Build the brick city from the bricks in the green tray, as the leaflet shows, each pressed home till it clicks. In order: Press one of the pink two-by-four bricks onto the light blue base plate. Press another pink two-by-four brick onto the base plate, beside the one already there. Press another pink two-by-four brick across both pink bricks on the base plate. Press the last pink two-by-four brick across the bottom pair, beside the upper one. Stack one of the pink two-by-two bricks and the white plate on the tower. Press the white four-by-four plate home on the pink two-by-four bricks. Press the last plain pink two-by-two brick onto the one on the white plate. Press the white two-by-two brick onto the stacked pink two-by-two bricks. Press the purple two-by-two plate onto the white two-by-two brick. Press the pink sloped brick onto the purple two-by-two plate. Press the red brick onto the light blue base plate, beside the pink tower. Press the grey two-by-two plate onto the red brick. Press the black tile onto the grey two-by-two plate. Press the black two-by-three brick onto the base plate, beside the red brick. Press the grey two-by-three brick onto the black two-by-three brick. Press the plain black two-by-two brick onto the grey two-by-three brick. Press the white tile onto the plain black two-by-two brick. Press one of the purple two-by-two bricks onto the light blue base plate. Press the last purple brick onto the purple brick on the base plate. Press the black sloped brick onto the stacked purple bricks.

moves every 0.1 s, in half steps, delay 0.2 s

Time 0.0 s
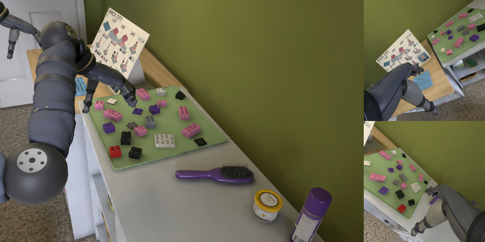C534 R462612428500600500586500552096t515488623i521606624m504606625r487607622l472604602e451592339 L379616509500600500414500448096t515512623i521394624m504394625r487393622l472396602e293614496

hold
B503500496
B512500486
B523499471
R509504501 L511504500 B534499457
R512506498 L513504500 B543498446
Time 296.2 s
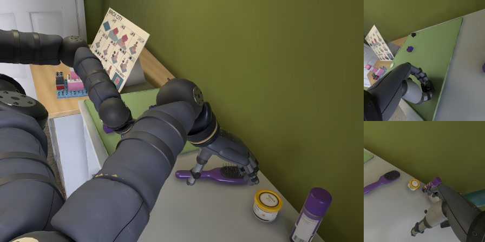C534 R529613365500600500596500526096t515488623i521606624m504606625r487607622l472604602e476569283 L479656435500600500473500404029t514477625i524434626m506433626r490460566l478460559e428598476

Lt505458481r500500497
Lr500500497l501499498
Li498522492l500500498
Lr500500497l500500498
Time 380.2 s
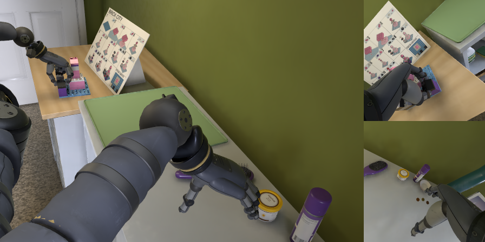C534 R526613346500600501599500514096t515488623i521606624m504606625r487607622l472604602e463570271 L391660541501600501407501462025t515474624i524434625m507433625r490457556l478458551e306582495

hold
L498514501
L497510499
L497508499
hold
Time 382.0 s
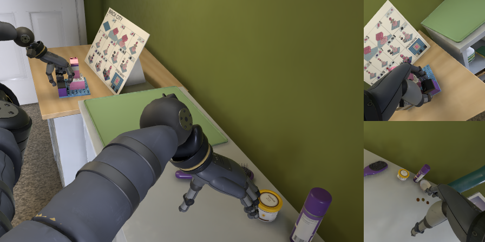C534 R526613346500600500599500514096t515488623i521606624m504606625r487607622l472604602e463570271 L391660541501600500407501462039t515480624i524427626m507426625r490459559l478460554e306582495

L500484500t500499500r500500502l500500502
L500468500r500500502l500500502
L500448500r500500502e488504485
L499430498e484506480
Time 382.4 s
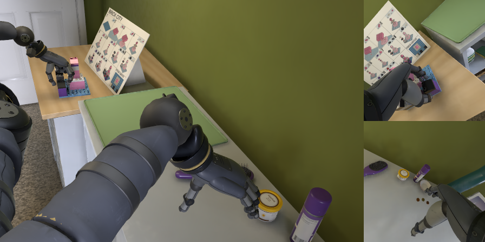C534 R526613347500600500599500514096t515488623i521606624m504606625r487607622l472604602e463570271 L391659541501600500407501462039t515480624i524427626m507426625r490459564l478460558e305582495

L499420498r500501501e488508485
L500420500
L500422500
L501420497t500504500i500496500m499496500
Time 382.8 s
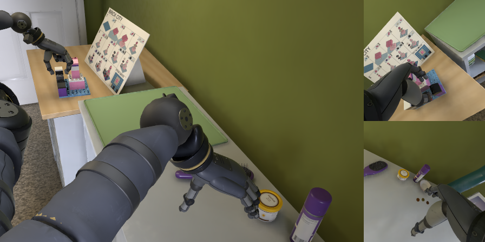C534 R526612346500600500599500514096t515488623i521606624m504606625r487607622l472604602e463570271 L391644541501600500407501462038t515480624i523427626m507426625r490459566l478461559e302583491

L499424481t500512500i500488500m499488500
L498432460t500512500
L497448446m500492500
L498464443
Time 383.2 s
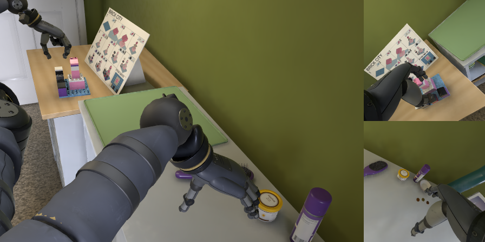C534 R526613347500600500599500514096t515488623i521606624m504606625r487607622l472604602e462570271 L391628539501600500407501462046t515483624i523422626m506422625r490460566l478461559e301583490

L500480453e487508481
L499492468
L499498485
L500500494
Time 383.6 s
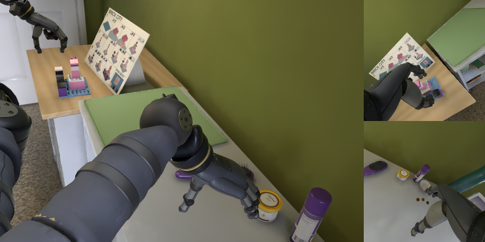C534 R526613346500600500599500514096t515488623i521606624m504606625r487607622l472604602e462570271 L391619528501600501407501462062t515492624i523415626m506414625r490460566l478461559e298583485

hold
hold
hold
hold
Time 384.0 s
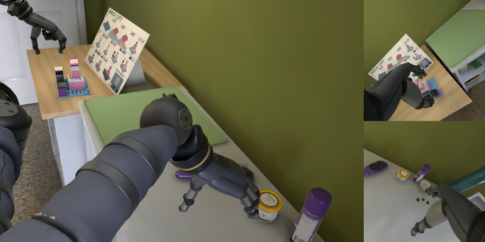C534 R526613346500600500599500514096t515488623i521606624m504606625r487607622l472604602e462569271 L391619526501600500407501462062t515492624i523415626m506414625r490460566l478461559e297584484

hold
hold
hold
hold
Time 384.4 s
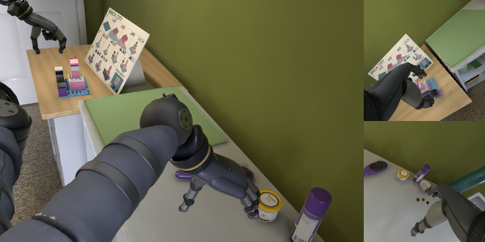C534 R526613346500600500599500514096t515488623i521606624m504606625r487607622l472604602e462569271 L391619526501600500407501462062t515492624i523415626m506414625r490460566l478461559e297584484

hold
hold
hold
hold
